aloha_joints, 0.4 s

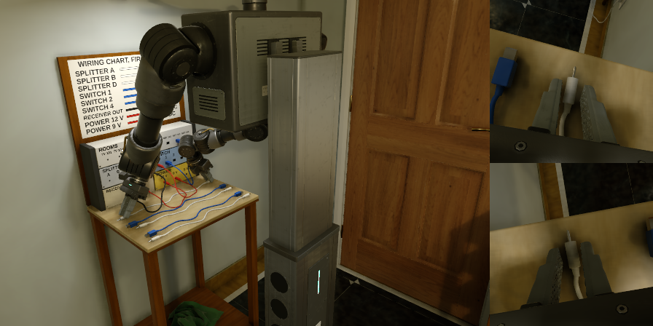R joints 33 4 -44 53 -6 -93 -53, 553 -218 21, 2 -50 -87, -100 -4 0, 22. L joints 33 1 -51 50 9 -97 -57, 537 207 21, -2 57 -82, 100 3 0, 22. Torso joints 921. Base. Camera -638 748 656, 66 -67 -35, -72 -70 -3
[0.584, 0.023, -0.893, 0.875, 0.155, -1.686, -0.998, 0.20, 0.577, 0.067, -0.765, 0.924, -0.101, -1.620, -0.918, 0.20, 0.921, 0.000, 0.000, 0.000]

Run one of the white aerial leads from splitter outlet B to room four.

[0.586, 0.015, -0.892, 0.844, 0.153, -1.663, -0.994, 0.20, 0.580, 0.061, -0.769, 0.898, -0.099, -1.601, -0.915, 0.20, 0.921, 0.000, 0.000, 0.000]
